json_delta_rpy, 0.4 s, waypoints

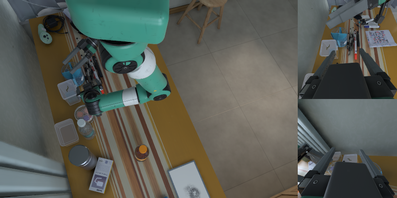R 266 11 241, 65 69 -31, 57 -72 -40, 80. L 180 77 198, 32 -63 -71, -86 -51 7, 80. Base. Camera -45 511 1179, -6 -37 -93, -100 -5 8

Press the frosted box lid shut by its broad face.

{"right": {"position": {"x": -0.1, "y": 0.0, "z": -0.1}, "rotation": {"roll": -0.4, "pitch": 0.0, "yaw": -0.2}}, "left": {"position": {"x": -6.2, "y": 2.5, "z": 6.6}, "rotation": {"roll": -0.4, "pitch": 0.0, "yaw": -0.3}}, "base": {"forward": -0.3, "left": -0.1, "turn_left": 0.0}}
